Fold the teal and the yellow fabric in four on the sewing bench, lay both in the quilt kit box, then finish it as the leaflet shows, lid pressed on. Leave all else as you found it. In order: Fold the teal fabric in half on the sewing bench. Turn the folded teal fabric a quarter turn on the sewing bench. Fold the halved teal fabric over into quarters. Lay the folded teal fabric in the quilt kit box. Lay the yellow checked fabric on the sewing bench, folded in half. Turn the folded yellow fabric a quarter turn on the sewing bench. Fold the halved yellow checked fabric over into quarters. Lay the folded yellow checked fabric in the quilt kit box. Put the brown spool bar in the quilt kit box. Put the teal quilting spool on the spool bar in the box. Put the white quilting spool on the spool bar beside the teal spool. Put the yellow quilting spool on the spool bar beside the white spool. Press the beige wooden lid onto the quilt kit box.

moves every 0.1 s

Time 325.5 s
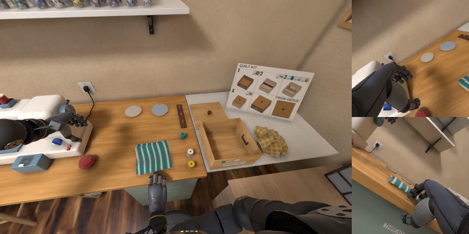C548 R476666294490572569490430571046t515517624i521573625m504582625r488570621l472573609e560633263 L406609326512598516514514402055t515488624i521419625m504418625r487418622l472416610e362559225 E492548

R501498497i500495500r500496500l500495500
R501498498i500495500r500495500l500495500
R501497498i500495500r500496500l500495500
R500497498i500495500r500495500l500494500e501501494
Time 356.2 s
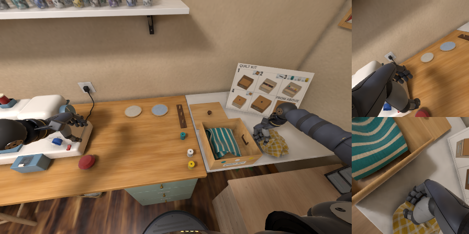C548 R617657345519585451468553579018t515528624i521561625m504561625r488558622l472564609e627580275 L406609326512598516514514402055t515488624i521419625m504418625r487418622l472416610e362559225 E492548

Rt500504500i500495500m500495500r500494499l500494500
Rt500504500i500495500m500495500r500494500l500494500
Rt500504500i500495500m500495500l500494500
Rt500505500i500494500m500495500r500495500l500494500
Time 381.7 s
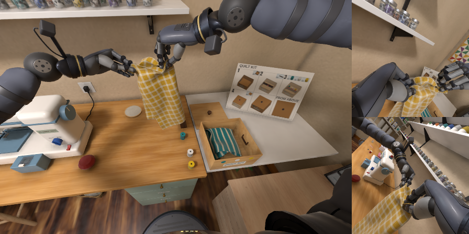C548 R492550348469591528410463522000t514540624i523552626m506553626r487553622l471555610e602519301 L464555354593538498494509401000t514461625i522449626m504451625r487453621l473451610e374566268 E492548

Rt500487500i500516500m498512500r500519501l500516500
Rt501484501i498516499m498514499r501511499l501510499
Rt500491501i499509500m499509499r500506499l501505499
Ri499502500m499504500
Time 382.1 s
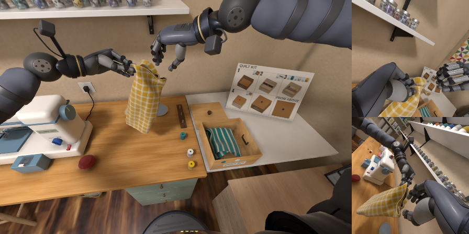C548 R492550348469591528410463522028t515525624i521569625m504568625r487568622l472569609e602519301 L463555354593537498494509401000t514461625i522449626m504451625r487453621l473451610e374566268 E492548

Rl501502500
R503494500t500499500i500501500m500502500r500502500l500503500 L498498501499496502500
R509485500t500501500i500501500m500501500r500501500l500501500 L493495502499489504500
R516481499499503501500t500497500i500503500m500503500r500503500l500503500 L490491502500484505500
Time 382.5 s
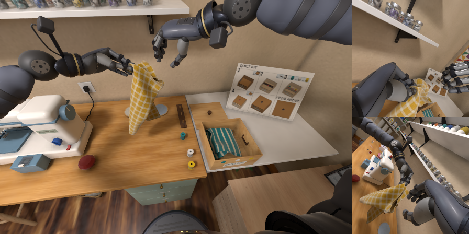C548 R494546348469591528410463523029t515525624i521569625m504569625r487569622l472571609e604518300 L461554355591541507504508400000t514461625i522449626m504451625r487453621l473451610e373562266 E492548

R523485495496507503500t500499500i500501500m500501500r500501500l500501500 L490490502500482505500
R528491492493511504500t500496500i500503500m500503500r500503500l500503500 L491491502499482506500
R532497492491513504500t500499500i500501500m500501500r500501500l500501500 L490492504499482506500
R533499491491514504500t500497500i500503500m500503500r500503500l500503500 L490492505499483506500e500488501
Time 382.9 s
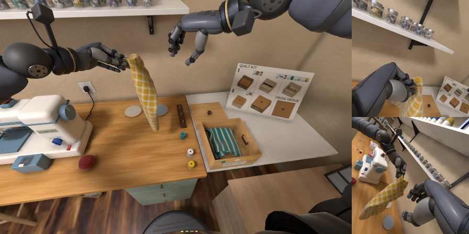C548 R506543346469592524417461541034t515522624i521571625m504571625r487572622l472574609e612518292 L457551358583548529528509405000t513461625i522449626m504451625r487453621l473451610e371555264 E492548

R532500490490514505500t500499500i500501500m500501500r500501500l500501500 L490491505499483505500e502489504
R531500490491514505500t500497500i500502500m500503500r500503500l500503500 L490491504499482505500e503490506
R528500491492513504500 L490491503499482505500
R520500493494508502500 L490491504499482506500
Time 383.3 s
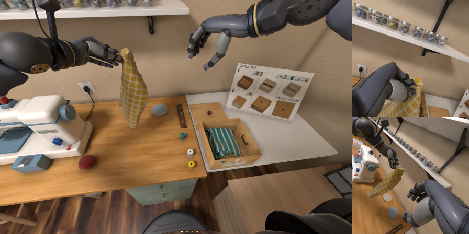C548 R519543341466592519430462561039t515520624i521574625m504574625r487575622l472576609e621522282 L452548360569555548551510415000t513461625i522449626m504451625r487453621l473451610e372551266 E492548

R509500497497503501500i500501500 L491492505499482506500
R501500500 L491493506499483506500
L490493505499483505500
L490492504499483506500
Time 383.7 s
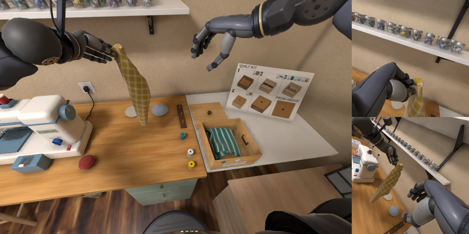C548 R520543341466592518431463562040t515519624i521574625m504575625r487575622l472577609e623523280 L447545362552560561568514428000t513461624i522449626m503451625r487453621l473451610e376547272 E492548

L491491504499482506500e515483517
L494494503499487504500
L498497502500494502500
hold
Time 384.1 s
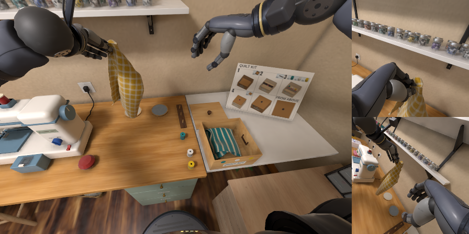C548 R520543341466592518431463562040t515519624i521574625m504575625r487575622l472577609e622523280 L444542364537563568579518441000t513461624i522449626m503451625r487453621l473451610e380542277 E492548

hold
hold
hold
hold
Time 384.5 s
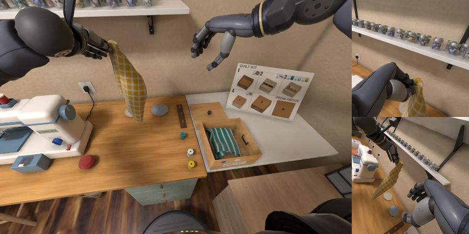C548 R520543341466592518431463562040t515519624i521574625m504575625r487575622l472577609e622523280 L444543364537563568579518441000t513461624i522449626m503451625r487453621l473451610e381542277 E492548

R501500500
hold
hold
hold
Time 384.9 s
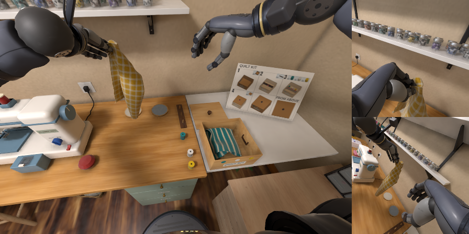C548 R520543341466592518431463562040t515519624i521574625m504575625r487575622l472577609e623523280 L444543364537563568579518441000t513461624i522449626m503451625r487453621l473451610e381542277 E492548

hold
hold
R502500500500501500500
R505502502500503500500
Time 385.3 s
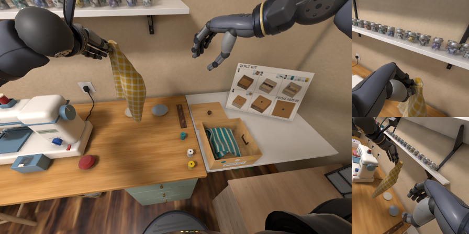C548 R521543341466592518432463563040t515519624i521574625m504575625r487575622l472577609e623523280 L444543364537563568579518441000t513461624i522449626m503451625r487453621l473451610e381542277 E492548

R511504505499505500500
R518507507498507500500e506502490
R525511510498510501500e509504486
R531513511498513502500e511509484
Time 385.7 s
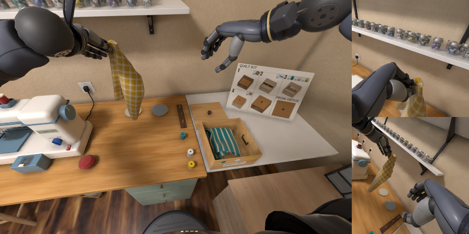C548 R527546344468593520438464570040t515519624i521574625m504575625r487575622l472577609e625524276 L444543364537563568579518441000t513461624i522449626m503451625r487453621l473451610e381542277 E492548

R536517511497515502500e513513482
R539520511496517503500e513516481
R540523510495518504500e514520481
R540527508494518506500e514524480
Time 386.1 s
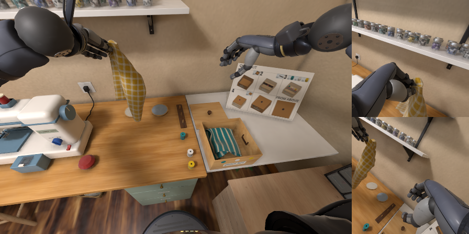C548 R546555349468592522462466586040t515519624i521574625m504575625r487575622l472577609e631531268 L444543364537563568579518441000t513461624i522449626m503451625r487453621l473451610e381542277 E492548

R539531506494519507500e513527480
R535533505495519508500e511531482
R528535503495517510500e509535484
R519537501494516511500e507537488
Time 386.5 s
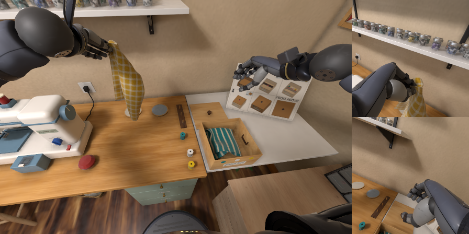C548 R559570352461589524491470595040t515519624i521574625m504575625r487575622l472577609e636545261 L444543364537563568579518441000t513461624i522449626m503451625r487453621l473451610e380542277 E492548

R510538499494514512500e503540491
R501538498494512513500e501541496 Le499500500
R491535497495510514500e496541501
R482531497496509514500e494541504
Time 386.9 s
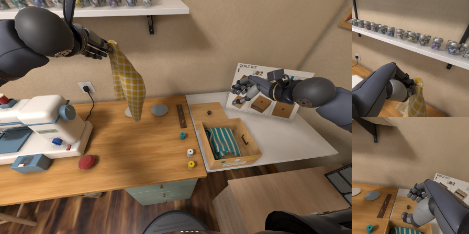C548 R557585351448582525512478597040t515519624i521574625m504575625r487575622l472577609e636562258 L444542364537563568579518441000t513461624i522449626m503451625r487453621l473451610e380542277 E492548

R474528496496506514500e492538507
R468522496497504513500e489537511
R464517495498503513500e487533514
R462513494498501512500e487529515
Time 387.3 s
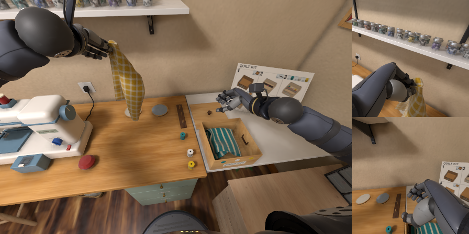C548 R543593349434571525522486597040t515519624i521574625m504575625r487575622l472577609e632578263 L444543364537563568579518441000t513461624i522449626m503451625r487453621l473451610e381542277 E492548

R462509492498500511500e486525515
R464504492499499510500e486521515
R467502492500499509500e487517514
R471500493500498507500e489513513
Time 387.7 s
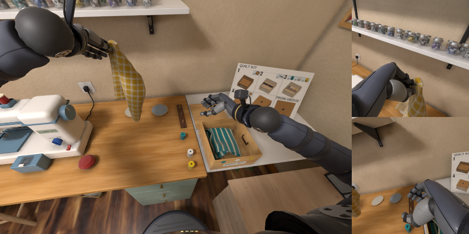C548 R528595345425561523522490597040t515519624i521574625m504575625r487575622l472577609e626588269 L444543364537563568579518441000t513461624i522449626m503451625r487453621l473451610e381542277 E492548

R477499494500498506500e491510510
R484499495500499504500e493507507
R490499496500499503500e496504504
R495499498e498501502
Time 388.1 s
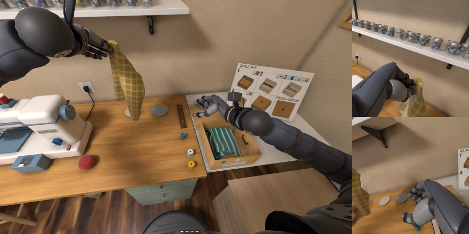C548 R521594344421557522521491597040t515519624i521574625m504575625r487575622l472577609e623591272 L444543364537563568579518441000t513461624i522449626m503451625r487453621l473451610e381542277 E492548

hold
hold
hold
hold
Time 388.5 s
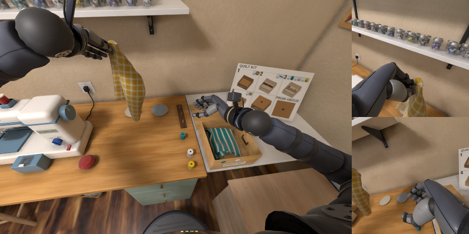C548 R521594344421557522521491597040t515519624i521574625m504575625r487575622l472577609e623591272 L444543364537563568579518441000t513461624i522449626m503451625r487453621l473451610e381542277 E492548

hold
hold
hold
hold
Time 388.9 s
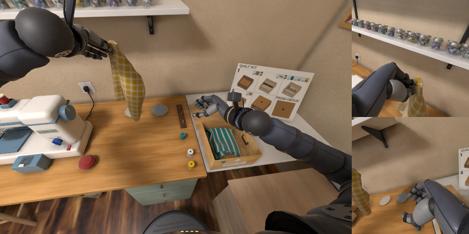C548 R521594344421557522521491597040t515519624i521574625m504575625r487575622l472577609e623591272 L444543364537563568579518441000t513461624i522449626m503451625r487453621l473451610e381542277 E492548

hold
hold
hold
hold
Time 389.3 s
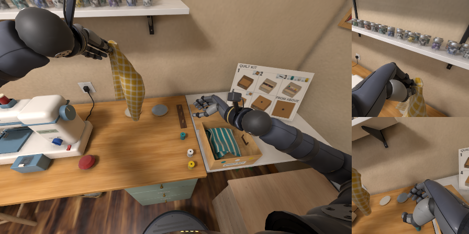C548 R521594344421557522521491597040t515519624i521574625m504575625r487575622l472577609e623591272 L444543364537563568579518441000t513461624i522449626m503451625r487453621l473451610e381542277 E492548

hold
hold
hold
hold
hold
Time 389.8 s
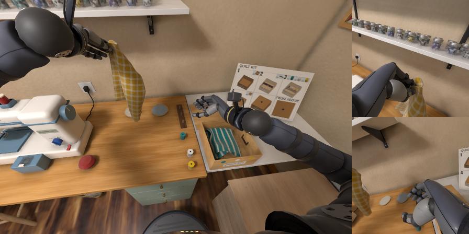C548 R521594344421557522521491597040t515519624i521574625m504575625r487575622l472577609e623591272 L444543364537563568579518441000t513461624i522449626m503451625r487453621l473451610e381542277 E492548

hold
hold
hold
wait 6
L500500499495505502500
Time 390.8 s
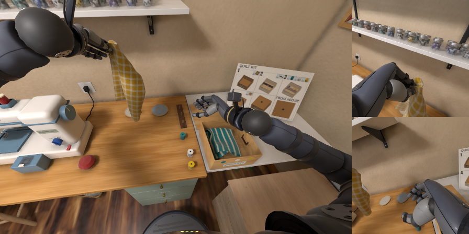C548 R521594344421557522521491597040t515519624i521574625m504575625r487575622l472577609e623591272 L444543364537564568578517440000t513461624i522449626m503451625r487453621l473451610e381542277 E492548

L500500498490511504500
L499499497488513505500
L499499497488513505500
L500500498488514505500
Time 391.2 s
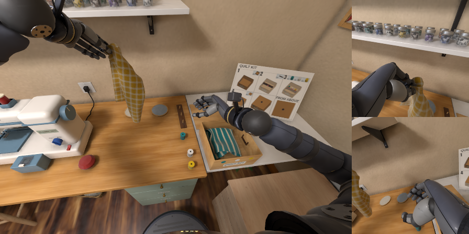C548 R521594344421557522520491597040t515519624i521574625m504575625r487575622l472577609e623591272 L444543362542575550567512426000t513461624i522449626m503451625r487453621l473451610e380540275 E492548

L501500498488514505500
L501500498488513504500
L501500498488513504500
L501500498488514505500
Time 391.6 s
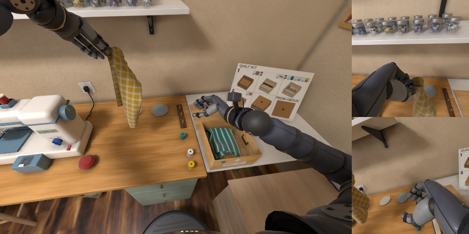C548 R521594344421557522521491597040t515519624i521574625m504575625r487575622l472577609e623591272 L445544361545585527550501413000t513461624i522449626m503451625r487453621l473451610e381538276 E492548

L500500498488514505500
L501501498488513505500
L501501498488513505500
L502500498488513505500
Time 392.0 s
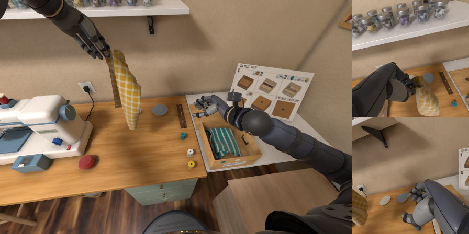C548 R521594344421557522521491597040t515519624i521574625m504575625r487575622l472577609e623591272 L445544359541591500530486406000t513461624i522449626m503451625r487453621l473451610e385536280 E492548

L501501498488513505500
L501501498488514505500
L502501498488514505500e517489512
L502501498488513505500
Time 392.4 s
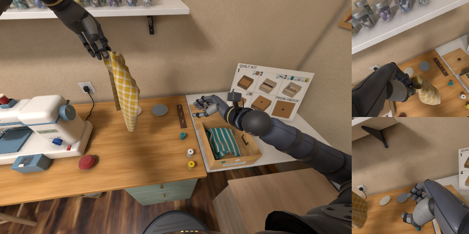C548 R521594344421557522521491597040t515519624i521574625m504575625r487575622l472577609e623591272 L445545357532592476512470405000t513461624i522450626m503451625r487453621l473451610e392532286 E492548

L502501498489512505500
L502501498493508503500
hold
hold
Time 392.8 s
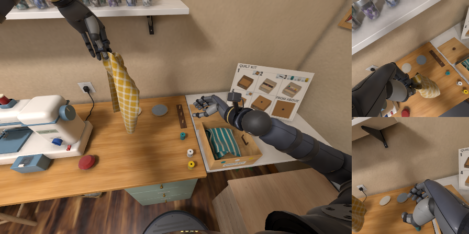C548 R521594344421557522521491597040t515519624i521574625m504575625r487575622l472577609e623591272 L446545356526590465505463407000t513461624i522450626m503451625r487453621l473451610e397530289 E492548

hold
hold
hold
hold
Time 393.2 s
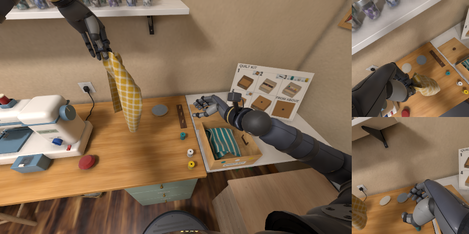C548 R521594344421557522520491597040t515519624i521574625m504575625r487575622l472577609e623591272 L446545356526590465505463407000t513461624i522450626m503451625r487453621l473451610e397530289 E492548

hold
hold
hold
hold
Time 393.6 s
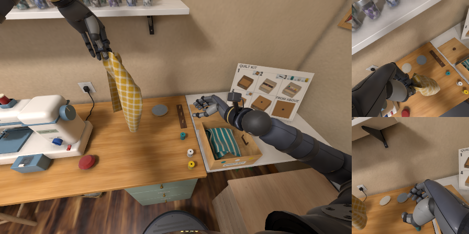C548 R521594344421557522520491597040t515519624i521574625m504575625r487575622l472577609e623591272 L446545356526590465505463407000t513461624i522450626m503451625r487453621l473451610e397530289 E492548

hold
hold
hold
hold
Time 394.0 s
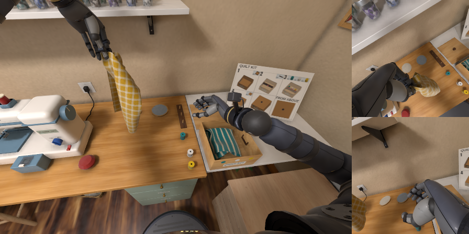C548 R521594344421557522520491597040t515519624i521574625m504575625r487575622l472577609e623591272 L446545356526590465505463407000t513461624i522450626m503451625r487453621l473451610e397530289 E492548

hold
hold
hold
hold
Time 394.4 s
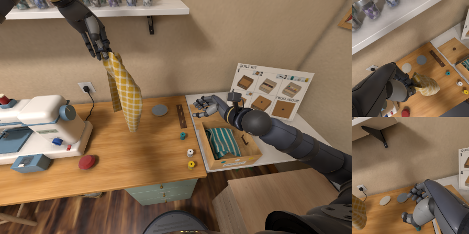C548 R521594344421557522520491597040t515519624i521574625m504575625r487575622l472577609e623591272 L446545356526590465505463407000t513461624i522450626m503451625r487453621l473451610e397530289 E492548

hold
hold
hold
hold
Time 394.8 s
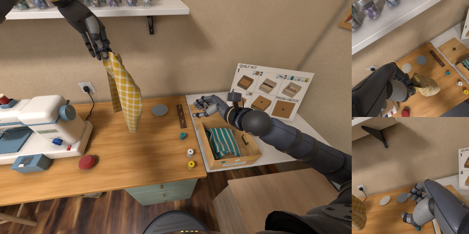C548 R521594344421557522520491597040t515519624i521574625m504575625r487575622l472577609e623591272 L446545356526590465505463407000t513461624i522450626m503451625r487453621l473451610e397530289 E492548

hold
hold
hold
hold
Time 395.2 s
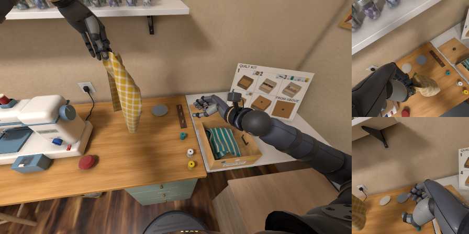C548 R521594344421557522520491597040t515519624i521574625m504575625r487575622l472577609e623591272 L446545356526590465505463407000t513461624i522450626m503451625r487453621l473451610e397530289 E492548

L500496495
L504477468
L506467451
L500505495500500500500
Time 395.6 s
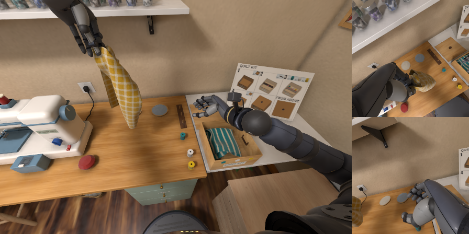C548 R521594344421557522520491597040t515519624i521574625m504575625r487575622l472577609e623591273 L447537344526590466505464407000t513461624i522450626m503451625r487453621l473451609e393528285 E492548

L492557559e518523523
L494545549
L504479478
L508444439
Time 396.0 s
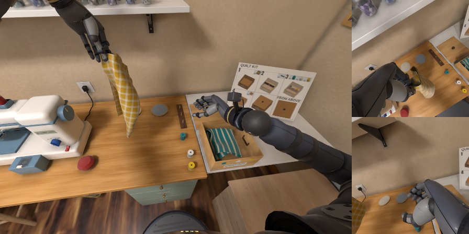C549 R521595343421557521521492598040t515519624i521574625m504575625r487575622l472577609e623591269 L447542348526590464505462408000t513461624i522450626m503451625r487453621l473451609e395531285 E492548

L499493488e499498498
L491554555e520521524
L495540544e511514514
R500505510 L504484483e491490490
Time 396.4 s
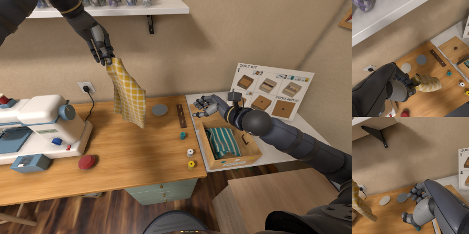C549 R521595343421557522521492597040t515519624i521574625m504575625r487575622l472577609e623591270 L446550356526589464505461408000t513461624i522450626m503451625r487453621l473451609e397533288 E492548

L504464461
L500488481
L499508502
hold
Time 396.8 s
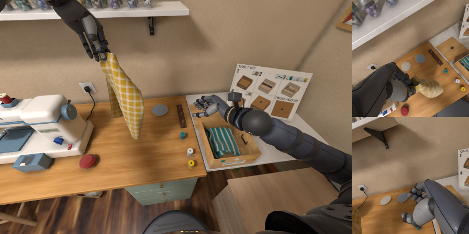C548 R521593344421557522520490597040t515519624i521574625m504575625r487575622l472577609e623591275 L446544352526590466505464407000t513461624i522450626m503451625r487453621l473451609e394530290 E492548

L500507511
hold
hold
hold
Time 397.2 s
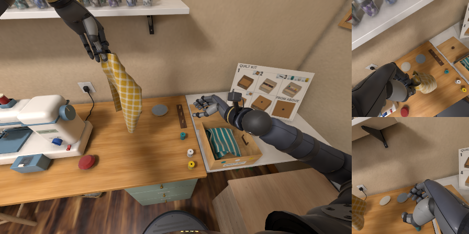C548 R521594344421557522520491597040t515519624i521574625m504575625r487575622l472577609e623591273 L446545352526590465505463407000t513461624i522450626m503451625r487453621l473451609e395531288 E492548

L500499499
L499500500
L499499499
L500498497
